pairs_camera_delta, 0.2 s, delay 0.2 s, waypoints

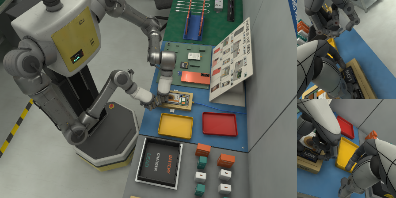R 5 38 1170, 16 59 79, 90 24 -36, 9, tips 17 33 122, 18 69 123, 7 47 80, -11 43 71. L 74 -3 1247, 6 56 83, 20 -82 54, 23, tips 15 -24 122, 17 -78 123, 7 -47 81, -11 -44 71. Base. Camera 1860, -6 -56 -82

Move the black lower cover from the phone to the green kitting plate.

R: position x=+0 y=+0 z=+0 rotation rx=-0.2 ry=+0.1 rz=-0.3 grip=+1 thumb thumb_x=+0 thumb_y=+0 thumb_z=+0 index index_x=+0 index_y=+0 index_z=+0 middle middle_x=+0 middle_y=+0 middle_z=+0 ring ring_x=+0 ring_y=+0 ring_z=+0 | L: position x=+1 y=+0 z=+1 rotation rx=-0.1 ry=+0.0 rz=+0.0 grip=-1 thumb thumb_x=+0 thumb_y=-1 thumb_z=+0 index index_x=+0 index_y=+1 index_z=+0 middle middle_x=+0 middle_y=+0 middle_z=+0 ring ring_x=+0 ring_y=+1 ring_z=+0 | base forward=+0 left=+0 turn_left=+0.0
